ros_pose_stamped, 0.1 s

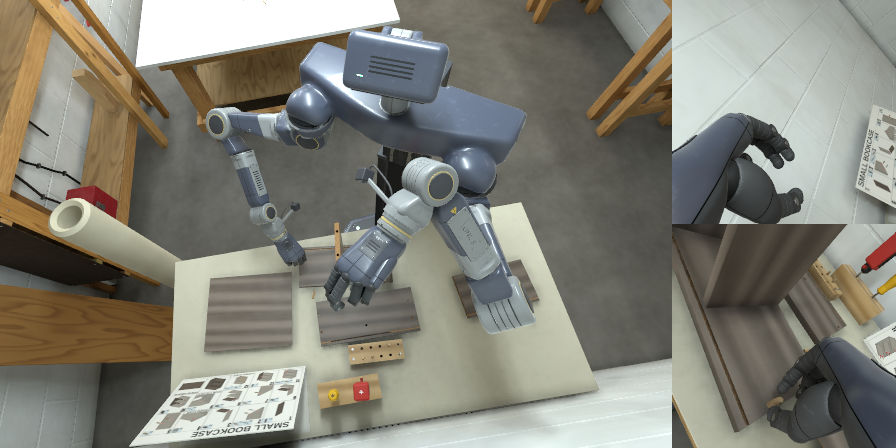R 328 -192 824, 0 1 -100, 36 93 1, 7, tips 15 31 125, 15 63 126, 6 43 73, -10 41 65, -22 39 59. L 462 115 1424, 51 0 -86, -83 28 -49, 30, tips 15 -25 124, 24 -69 125, 6 -69 125, -10 -40 66, -22 -39 59. Base. Camera 560 205 2031, -31 -26 -91, -49 87 -8
right_pose: {position: {x: 0.3278, y: -0.1924, z: 0.8241}, orientation: {x: -0.185, y: -0.983, z: -0.006, w: 0.003}}
right_gripper: {position: 0.0066}
right_thumb: {thumb_x: 0.0148, thumb_y: 0.0314, thumb_z: 0.1248}
right_index: {index_x: 0.0152, index_y: 0.0626, index_z: 0.1257}
right_middle: {middle_x: 0.0063, middle_y: 0.0433, middle_z: 0.0734}
right_ring: {ring_x: -0.0102, ring_y: 0.0412, ring_z: 0.0648}
right_little: {little_x: -0.0216, little_y: 0.0394, little_z: 0.0588}
left_pose: {position: {x: 0.4618, y: 0.1146, z: 1.4244}, orientation: {x: -0.578, y: 0.773, z: -0.157, w: 0.211}}
left_gripper: {position: 0.0296}
left_thumb: {thumb_x: 0.0153, thumb_y: -0.0248, thumb_z: 0.1240}
left_index: {index_x: 0.0239, index_y: -0.0694, index_z: 0.1252}
left_middle: {middle_x: 0.0064, middle_y: -0.0693, middle_z: 0.1253}
left_ring: {ring_x: -0.0099, ring_y: -0.0401, ring_z: 0.0661}
left_little: {little_x: -0.0216, little_y: -0.0390, little_z: 0.0593}
base: {forward: 0.0000, left: 0.0000, turn_left: 0.000}

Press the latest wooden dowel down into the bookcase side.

right_pose: {position: {x: 0.3274, y: -0.1923, z: 0.8335}, orientation: {x: -0.185, y: -0.983, z: -0.006, w: 0.003}}
right_thumb: {thumb_x: 0.0148, thumb_y: 0.0315, thumb_z: 0.1248}
right_index: {index_x: 0.0148, index_y: 0.0622, index_z: 0.1256}
right_middle: {middle_x: 0.0061, middle_y: 0.0435, middle_z: 0.0737}
right_ring: {ring_x: -0.0102, ring_y: 0.0402, ring_z: 0.0652}
right_little: {little_x: -0.0213, little_y: 0.0394, little_z: 0.0584}
left_pose: {position: {x: 0.4618, y: 0.1145, z: 1.4244}, orientation: {x: -0.578, y: 0.772, z: -0.158, w: 0.211}}
left_gripper: {position: 0.0301}
left_thumb: {thumb_x: 0.0149, thumb_y: -0.0247, thumb_z: 0.1237}
left_index: {index_x: 0.0239, index_y: -0.0700, index_z: 0.1257}
left_middle: {middle_x: 0.0064, middle_y: -0.0695, middle_z: 0.1255}
left_ring: {ring_x: -0.0102, ring_y: -0.0402, ring_z: 0.0666}
left_little: {little_x: -0.0214, little_y: -0.0391, little_z: 0.0593}
base: {forward: -0.0002, left: 0.0000, turn_left: 0.000}
